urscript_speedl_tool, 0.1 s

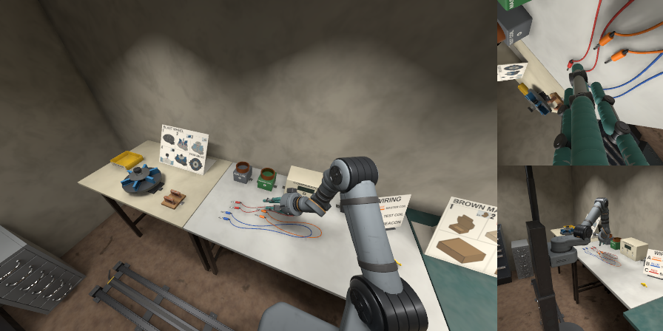R 104 718 546, -55 66 52, 67 72 -20, 30. Base. Camera 842, 0 64 77, 100 0 0

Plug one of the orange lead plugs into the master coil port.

speedl(in_tool([-0.064, 0.094, -0.023, 0.32, -0.55, 0.12]), a=5)
rq_move(196)
set_base([0.000, 0.000, 0.00])
